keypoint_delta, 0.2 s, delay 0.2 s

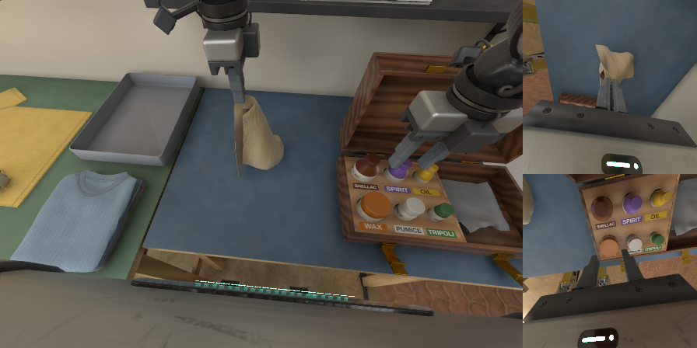R 258 283 204, 0 100 0, 100 0 -4, 41. L -42 250 338, 7 100 -1, 9 1 100, 2. Base. Head 5 58. Camera 486, 0 85 53, 100 0 0

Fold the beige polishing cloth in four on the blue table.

R500500500 L498500500501500504500500495 B500500500
